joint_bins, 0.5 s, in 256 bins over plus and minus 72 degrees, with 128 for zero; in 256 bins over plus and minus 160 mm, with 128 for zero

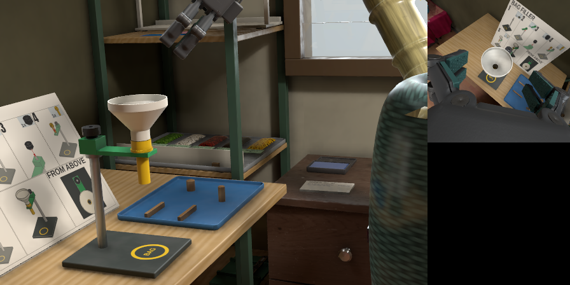R joints 148 26 85 118 -75 -65 -109, 511 143 386, 61 34 -72, 47 -88 -3, 112. Torso joints 443. Camera -51 1120 487, 44 -87 -24, -90 -44 -5

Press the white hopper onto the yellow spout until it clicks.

done
